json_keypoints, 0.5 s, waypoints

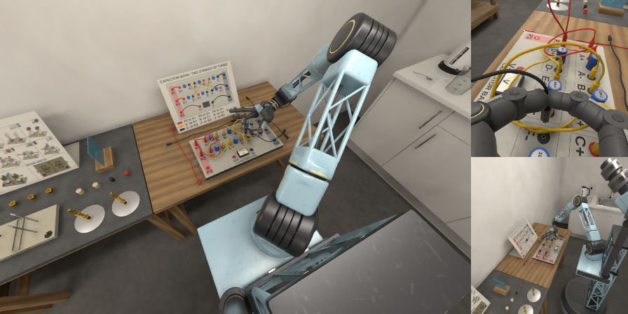R 557 -146 103, -16 91 -39, 98 20 6, 0, tips 0 -14 158, 30 126 155, 0 6 161, -30 126 156. Base. Camera 4 173 789, 51 -24 -83, -43 -90 0
{"arm": {"points": [575.8, -254.3, 150.4, 547.0, -147.5, 102.8, 566.6, -143.5, 103.9], "thumb": [0.0, -13.6, 157.8], "index": [30.3, 126.0, 155.1], "middle": [0.0, 6.2, 160.9], "ring": [-30.3, 126.0, 155.8]}, "base": [0.0, 0.0, 0.000]}

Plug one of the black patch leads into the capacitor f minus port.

{"arm": {"points": [577.3, -260.9, 132.5, 548.5, -154.1, 84.9, 568.1, -150.2, 86.1], "thumb": [0.0, -6.1, 153.3], "index": [30.3, 125.3, 155.7], "middle": [0.0, -7.0, 152.4], "ring": [-30.3, 128.1, 153.4]}}
